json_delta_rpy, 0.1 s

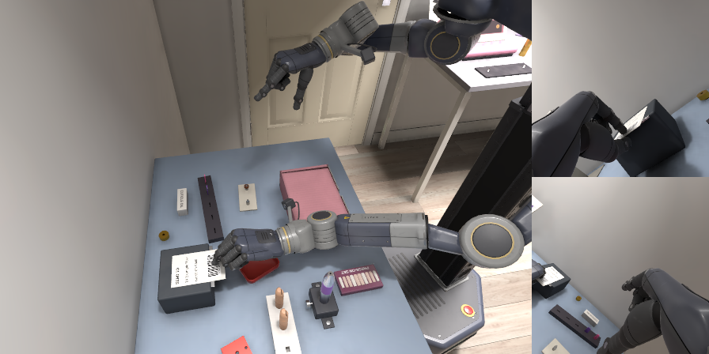R 536 -245 313, 47 -1 -88, 88 0 47, 66, tips 15 -9 124, 15 100 125, 6 43 74, -10 40 66, -22 39 59. L 769 -51 80, 77 -6 -64, -62 17 -77, 0, tips 15 -36 125, 16 -57 126, 6 -44 75, -10 -40 66, -21 -39 60. Base. Camera 822 326 723, -28 -64 -72, -91 42 -2

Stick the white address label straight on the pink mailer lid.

{"right": {"grip": 0.68, "thumb": {"thumb_x": 2.5, "thumb_y": 1.6, "thumb_z": 0.3}, "index": {"index_x": 0.0, "index_y": 1.5, "index_z": -0.6}}, "left": {"thumb": {"thumb_x": -0.1, "thumb_y": -4.4, "thumb_z": -1.6}, "index": {"index_x": 0.7, "index_y": 5.2, "index_z": -1.6}, "middle": {"middle_x": 0.1, "middle_y": 0.4, "middle_z": -2.1}, "ring": {"ring_x": 0.0, "ring_y": -0.1, "ring_z": -2.3}, "little": {"little_x": 0.3, "little_y": 0.0, "little_z": -2.1}}}
